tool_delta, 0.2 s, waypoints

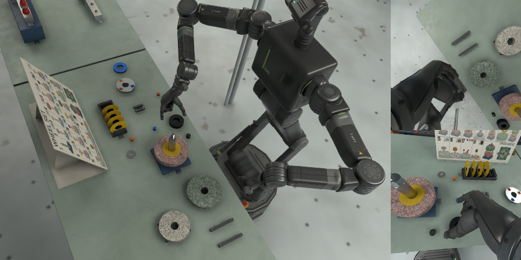R 50 1342 985, 28 88 -39, -96 26 -10, 61, tips 15 -5 124, 15 98 126, 6 43 75, -10 40 66, -22 39 60. L 321 1247 606, -43 65 62, -32 -76 57, 43, tips 15 -18 125, 21 -76 125, 4 -76 125, -12 -77 122, -28 -79 109. Base. Camera 2294, 9 82 56, 99 -11 0

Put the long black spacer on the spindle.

R486494502497497481499t500500500i499500500m501500500r500500500l500499500 L500500500500500500501t500500500i500500500m500500501r500500500l500500500 B500500500
